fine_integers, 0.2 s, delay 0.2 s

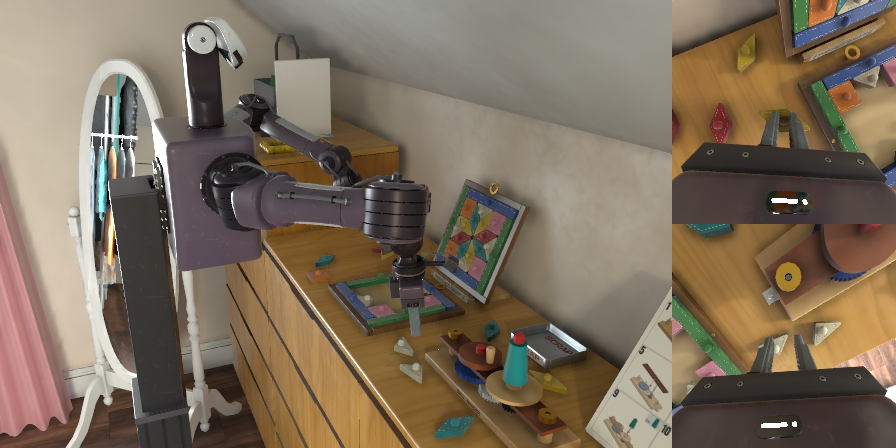R 422 -239 1104, 11 -5 -99, -45 -89 -1, 28. L 563 196 1104, 46 -26 -85, -51 -86 -1, 13. Base. Camera -130 -1228 1759, 33 88 -35, 93 -36 -2
42238,-23947,110380,30340,-7157,1861,2849,56259,19626,110446,27912,-7681,8020,1349,0,0,0

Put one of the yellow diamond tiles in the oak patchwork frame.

39648,-29673,108956,29855,-9828,137,2849,50377,9272,110383,26541,-10313,7656,0,1,7,4
